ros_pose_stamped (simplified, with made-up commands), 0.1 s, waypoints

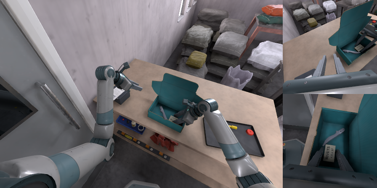R 571 -142 22, 17 44 -88, 93 -37 0, 55. L 669 108 189, 46 -50 -73, -73 -68 0, 30. Base. Camera 133 10 738, 66 10 -75, 14 -99 0
right_pose: {position: {x: 0.5707, y: -0.1421, z: 0.0221}, orientation: {x: -0.805, y: -0.542, z: -0.199, w: 0.137}}
right_gripper: {position: 0.0547}
left_pose: {position: {x: 0.6685, y: 0.1076, z: 0.1886}, orientation: {x: 0.853, y: -0.371, z: 0.336, w: 0.146}}
left_gripper: {position: 0.0302}
base: {forward: 0.0000, left: 0.0000, turn_left: 0.000}

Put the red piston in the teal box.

right_pose: {position: {x: 0.5706, y: -0.1418, z: 0.0278}, orientation: {x: -0.805, y: -0.541, z: -0.201, w: 0.137}}
left_pose: {position: {x: 0.6686, y: 0.1075, z: 0.1886}, orientation: {x: 0.853, y: -0.371, z: 0.336, w: 0.148}}
base: {forward: 0.0002, left: -0.0004, turn_left: 0.000}
